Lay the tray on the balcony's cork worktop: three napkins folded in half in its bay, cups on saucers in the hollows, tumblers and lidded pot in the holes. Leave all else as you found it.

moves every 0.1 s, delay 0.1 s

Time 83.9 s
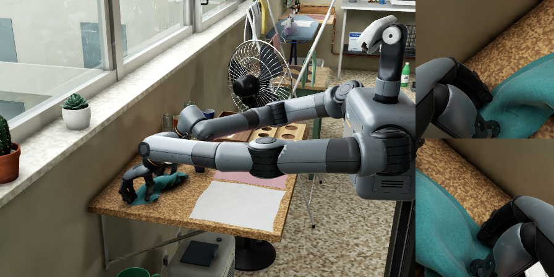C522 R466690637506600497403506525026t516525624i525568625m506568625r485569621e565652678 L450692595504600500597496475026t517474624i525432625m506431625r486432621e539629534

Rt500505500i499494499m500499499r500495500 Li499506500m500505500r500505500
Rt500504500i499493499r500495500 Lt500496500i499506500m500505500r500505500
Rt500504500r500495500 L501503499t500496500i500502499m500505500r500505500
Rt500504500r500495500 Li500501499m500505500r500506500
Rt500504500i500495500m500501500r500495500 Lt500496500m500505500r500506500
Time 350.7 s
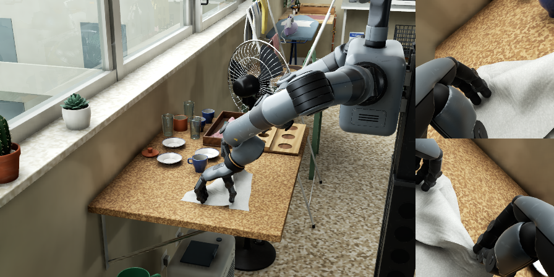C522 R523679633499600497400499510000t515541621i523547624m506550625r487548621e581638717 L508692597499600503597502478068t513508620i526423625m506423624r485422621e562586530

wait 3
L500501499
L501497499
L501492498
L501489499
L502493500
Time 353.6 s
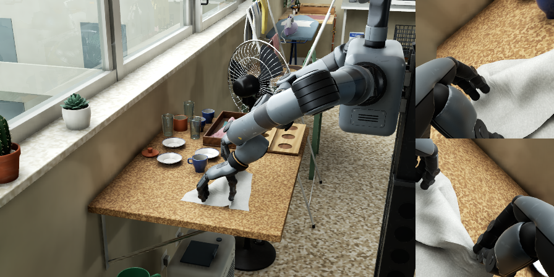C522 R522679633499600497400499510000t515541621i523547624m506550625r487548621e581638717 L511691596499600503598502478063t517493623i527414625m506414624r484414621e565585528

hold
L501501500
hold
hold
L500500500
hold
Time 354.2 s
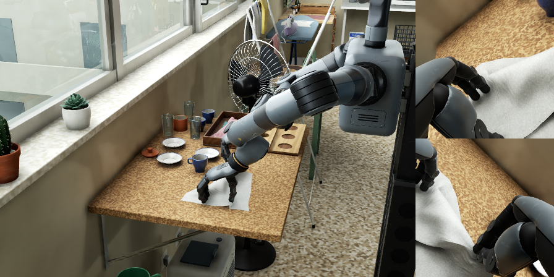C522 R522679633499600497400499510000t515541621i523547624m506550625r487548621e581638717 L511692596499600503598502479063t517493623i527414625m506414624r484414621e564585528

L500501500
L500502500
L500503500
L500504500
hold
L500503499
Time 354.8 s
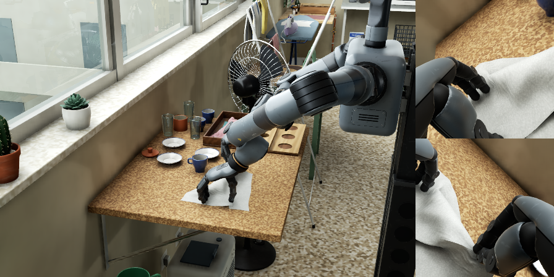C522 R523679633499600497400499510000t515541621i523547624m506550625r487548621e581638717 L511692596499600503598501479063t516493623i527414625m506414624r484414621e564586528

Lt501499501
hold
Lt501498501
hold
L500503499
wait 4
L500503499500500500500t501498499
hold
L500503500500500500500t502499499
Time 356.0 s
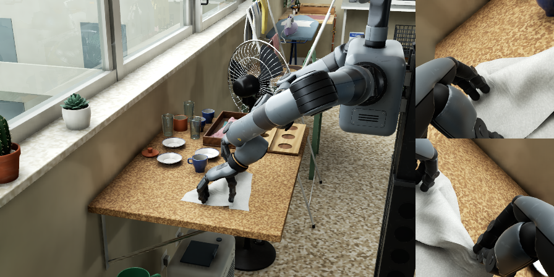C522 R523679633499600497400499510000t515541621i523547624m506550625r487548621e581638717 L511692596500600503598500479062t517493624i527414625m506414624r484414621e564585528

L500503500
hold
Lt501498501
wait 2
Lm500500501
hold
L500503500500500500500
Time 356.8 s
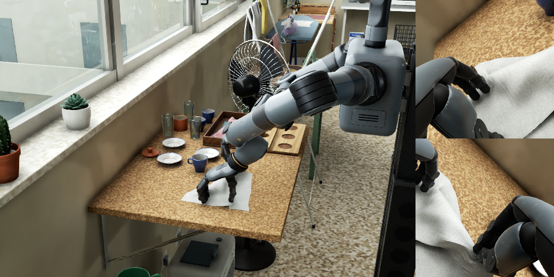C522 R523679633499600497400499510000t515541621i523547624m506550625r487548621e581638717 L511692596500600503598500479062t517493624i527414625m506414625r484414621e563586528

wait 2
Lm500499500
L500504499
hold
Lm500499501
hold
Lt500495500i499505500m500505500r500505500
hold
Li500505500m500505500r500505500
Li500505500m500505500r500505500
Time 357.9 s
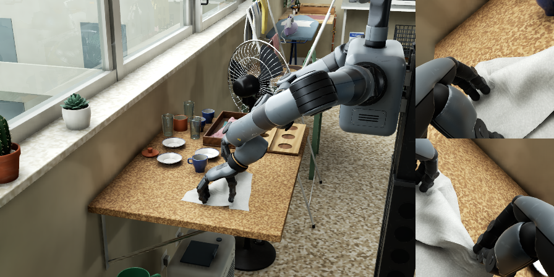C522 R523679633499600497400499510000t515541621i523547624m506550625r487548621e581638717 L511692596500600503598500478059t517492624i527418625m506415625r484418621e563586528

Li500505500m500505500r500505500
Lt500499500i500505500r500505500
Li500505500m500505500r500505500
Li500505500m500505500r500505500
Lt500499500i500505500m500505500r500505500
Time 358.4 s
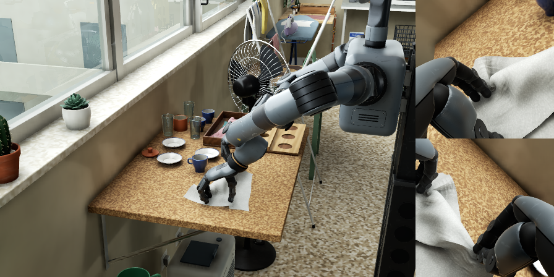C522 R523679634499600497400499510000t515541621i523547624m506550625r487548621e581638717 L511692596500600503598501478056t516493624i526425625m506417625r485425621e563586528

L501504499i500505500m500501500r500505500
Li500505500r500505500
Li500505500r500505500
L501505499i500505500r500505500
Li500505500m500501500r500505500
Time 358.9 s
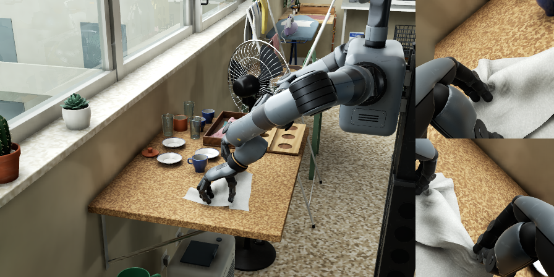C522 R523679633499600497400499510000t515541621i523547624m506550625r487548621e581638717 L511692596500600503598501478052t516493623i525432625m506417624r486432621e563586529

L501504499i500505500r500505500
Li500505500r500505500
Li499506500m500501500r500505500
Li499506499r500505500
Lt501496500i500503499r500496500
